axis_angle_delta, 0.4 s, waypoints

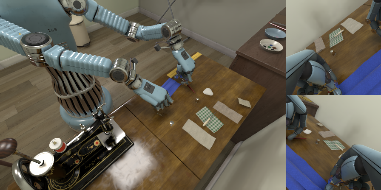R 625 353 41, -16 11 -98, 77 64 -5, 7, tips 17 67 127, 16 111 127, 6 70 82, -9 63 72, -20 61 62. L 552 519 40, -22 -11 -97, -92 -31 24, 7, tips 17 -67 127, 16 -110 127, 7 -70 81, -9 -63 72, -20 -61 62. Camera 923 110 592, -54 28 -80, 47 88 0

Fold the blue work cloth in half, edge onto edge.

right position: -0.4 -0.1 3.2; rotation: -0.57 -0.81 -0.13 9.8; gripper: 0.5; thumb: -0.1 0.1 0.0; index: 0.0 0.0 0.0; middle: 0.0 -0.1 0.0; ring: 0.0 0.0 -0.1; little: 0.1 0.0 0.0
left position: -0.7 -0.2 3.0; rotation: 0.38 -0.87 -0.32 13.4; gripper: 0.5; thumb: 0.0 -0.1 0.0; index: 0.0 0.0 0.0; middle: 0.0 0.1 0.1; ring: 0.0 0.0 0.0; little: 0.0 0.0 0.0
